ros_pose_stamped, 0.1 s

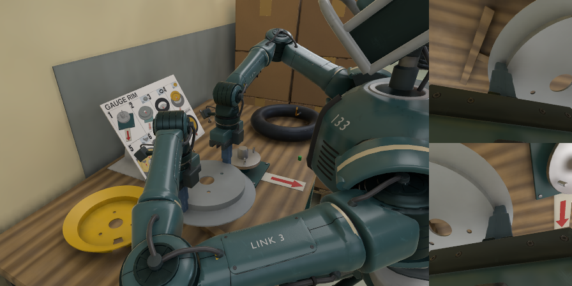R 386 -87 142, 1 2 -100, -22 -98 -2, 0. L 428 125 143, -2 -2 -100, -19 -98 2, 0. Base. Camera 178 569 584, 31 -82 -48, -94 -34 -2
right_pose: {position: {x: 0.3858, y: -0.0875, z: 0.1422}, orientation: {x: -0.994, y: 0.110, z: -0.003, w: 0.009}}
right_gripper: {position: 0.0000}
left_pose: {position: {x: 0.4281, y: 0.1245, z: 0.1434}, orientation: {x: 0.995, y: -0.096, z: -0.007, w: 0.011}}
left_gripper: {position: 0.0000}
base: {forward: 0.0000, left: 0.0000, turn_left: 0.000}

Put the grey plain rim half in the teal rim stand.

right_pose: {position: {x: 0.3979, y: -0.1238, z: 0.1462}, orientation: {x: -0.992, y: 0.123, z: -0.009, w: 0.026}}
left_pose: {position: {x: 0.4413, y: 0.0691, z: 0.1454}, orientation: {x: 0.992, y: -0.118, z: -0.008, w: 0.030}}
base: {forward: -0.0002, left: -0.0002, turn_left: 0.000}
